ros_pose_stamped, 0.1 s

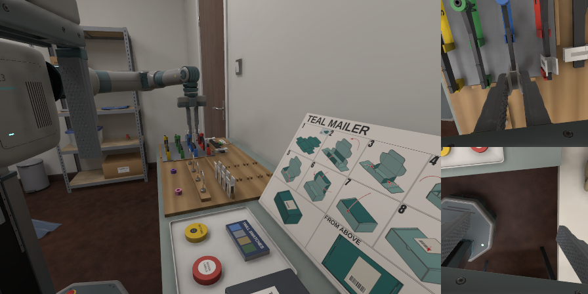R 456 -392 277, 0 0 -100, 0 -100 0, 128. L 533 407 137, 0 0 -100, 97 24 0, 19. Base. Camera 612 -589 352, 5 96 -29, 100 -6 -3
right_pose: {position: {x: 0.4565, y: -0.3922, z: 0.2769}, orientation: {x: -1.000, y: 0.000, z: 0.001, w: 0.001}}
right_gripper: {position: 0.1280}
left_pose: {position: {x: 0.5326, y: 0.4067, z: 0.1366}, orientation: {x: 0.617, y: 0.787, z: 0.000, w: 0.000}}
left_gripper: {position: 0.0193}
base: {forward: 0.0000, left: 0.0000, turn_left: 0.000}

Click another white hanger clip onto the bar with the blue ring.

right_pose: {position: {x: 0.4563, y: -0.3921, z: 0.2770}, orientation: {x: -1.000, y: 0.000, z: 0.002, w: 0.001}}
left_pose: {position: {x: 0.5315, y: 0.4063, z: 0.1336}, orientation: {x: 0.617, y: 0.787, z: 0.000, w: 0.001}}
left_gripper: {position: 0.0003}
base: {forward: 0.0000, left: -0.0001, turn_left: 0.000}
